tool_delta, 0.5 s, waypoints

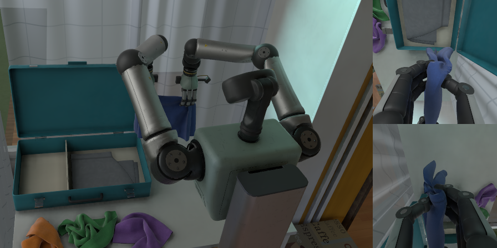R 121 965 1474, 1 100 0, 26 0 -97, 4, tips 0 -7 142, 23 8 145, 0 14 146, -23 9 145. L -63 959 1433, 2 100 0, -21 0 98, 5, tips 0 8 142, 23 -8 145, 0 -15 147, -23 -8 145. Base. Camera 1320, 8 59 80, 99 -13 0

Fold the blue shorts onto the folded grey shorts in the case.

R502501500500500500496t500520489i500491496m500485494r500489495 L498499500500500500495t500479488i500509496m500516493r500510495 B500500500
